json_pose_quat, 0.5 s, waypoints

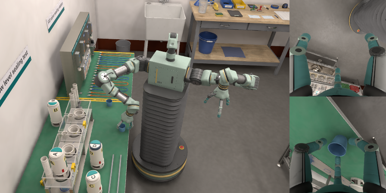R 383 -220 43, 3 -34 -94, 82 55 -17, 65, tips 0 -40 147, 35 20 147, -35 20 147. L 304 401 389, 0 0 -100, -26 -97 0, 142, tips 0 82 147, 71 -41 147, -71 -41 147. Base. Camera 1635 355 1447, -74 -24 -63, -35 94 5
{"right": {"position": [0.383, -0.220, 0.043], "rotation": [0.092, 0.453, 0.875, -0.147], "gripper": 0.065, "thumb": [0.000, -0.040, 0.147], "index": [0.035, 0.020, 0.147], "middle": [-0.035, 0.020, 0.147]}, "left": {"position": [0.304, 0.401, 0.389], "rotation": [0.000, 0.991, -0.131, 0.001], "gripper": 0.142, "thumb": [0.000, 0.082, 0.147], "index": [0.071, -0.041, 0.147], "middle": [-0.071, -0.041, 0.147]}, "base": [0.000, 0.000, 0.000]}

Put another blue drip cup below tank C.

{"right": {"position": [0.383, -0.219, 0.036], "rotation": [0.092, 0.453, 0.875, -0.145], "gripper": 0.054, "thumb": [0.000, -0.032, 0.147], "index": [0.027, 0.016, 0.147], "middle": [-0.027, 0.016, 0.147]}}
